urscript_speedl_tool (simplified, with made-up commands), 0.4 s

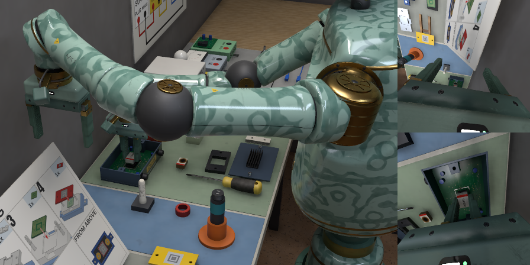R -172 862 1284, 0 100 1, -96 0 30, 22. L -261 604 968, 0 100 0, -96 0 29, 97. Base. Camera 900, 0 52 85, 100 -1 0

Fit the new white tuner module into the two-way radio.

right: speedl(in_tool([-0.002, -0.001, 0.005, 0.00, 0.00, 0.00]), a=5)
right: rq_move(255)
left: speedl(in_tool([0.000, 0.000, 0.000, 0.00, 0.00, 0.00]), a=5)
left: rq_move(30)
set_base([0.000, 0.000, 0.000])
